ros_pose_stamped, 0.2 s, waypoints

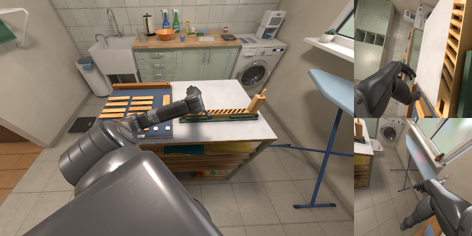R 316 -440 1193, 0 0 -100, 100 0 0, 96, tips 15 -12 123, 21 106 124, 4 106 125, -13 107 122, -28 104 102. L 466 419 959, 8 65 -75, -94 -19 -27, 39, tips 15 -20 124, 23 -74 125, 6 -74 125, -10 -40 66, -21 -39 60. Base. Head 48 48. Camera 53 58 1412, 43 50 -75, 74 -67 -2
right_pose: {position: {x: 0.3165, y: -0.4396, z: 1.1928}, orientation: {x: -0.707, y: -0.707, z: -0.001, w: 0.001}}
right_gripper: {position: 0.0960}
right_thumb: {thumb_x: 0.0150, thumb_y: -0.0120, thumb_z: 0.1231}
right_index: {index_x: 0.0211, index_y: 0.1057, index_z: 0.1242}
right_middle: {middle_x: 0.0040, middle_y: 0.1063, middle_z: 0.1253}
right_ring: {ring_x: -0.0125, ring_y: 0.1067, ring_z: 0.1216}
right_little: {little_x: -0.0281, little_y: 0.1044, little_z: 0.1022}
left_pose: {position: {x: 0.4662, y: 0.4191, z: 0.9594}, orientation: {x: -0.753, y: 0.556, z: 0.172, w: 0.306}}
left_gripper: {position: 0.0390}
left_thumb: {thumb_x: 0.0153, thumb_y: -0.0199, thumb_z: 0.1239}
left_index: {index_x: 0.0234, index_y: -0.0738, index_z: 0.1251}
left_middle: {middle_x: 0.0062, middle_y: -0.0739, middle_z: 0.1255}
left_ring: {ring_x: -0.0096, ring_y: -0.0404, ring_z: 0.0662}
left_little: {little_x: -0.0212, little_y: -0.0392, little_z: 0.0599}
base: {forward: 0.0000, left: 0.0000, turn_left: 0.000}
head: {pan: 0.836, tilt: 0.837}

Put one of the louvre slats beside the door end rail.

right_pose: {position: {x: 0.3162, y: -0.4392, z: 1.1931}, orientation: {x: -0.707, y: -0.707, z: 0.000, w: 0.001}}
right_thumb: {thumb_x: 0.0149, thumb_y: -0.0120, thumb_z: 0.1231}
left_pose: {position: {x: 0.4400, y: 0.4745, z: 0.9540}, orientation: {x: -0.803, y: 0.520, z: 0.148, w: 0.250}}
left_gripper: {position: 0.0389}
left_thumb: {thumb_x: 0.0154, thumb_y: -0.0196, thumb_z: 0.1239}
left_index: {index_x: 0.0234, index_y: -0.0740, index_z: 0.1251}
left_middle: {middle_x: 0.0061, middle_y: -0.0735, middle_z: 0.1258}
left_little: {little_x: -0.0214, little_y: -0.0385, little_z: 0.0592}
head: {pan: 0.835, tilt: 0.837}
